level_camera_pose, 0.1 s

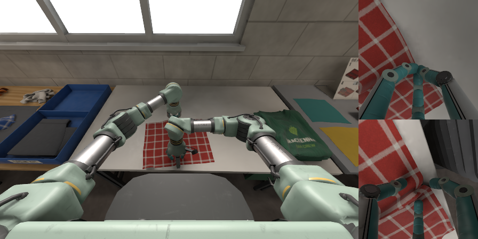R -10 623 257, 2 98 -18, -80 -9 -59, 45, tips 0 -30 146, 26 15 147, -26 16 147. L -34 578 534, -3 97 23, -10 -23 97, 0, tips 0 4 147, 8 -3 147, -7 -4 147. Base. Head 0 49. Camera 1466, 0 75 66, 100 0 0
R498656314502598482420491441045t500500500i500500500m500500500 L492645383497597523490477597000t500500500i500500500m500500500 B500500500 E500500

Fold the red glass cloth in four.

R498657314502598482419491441045t500500501m500501500 L492645383497597523490477597015t500483489i479510486m521512485
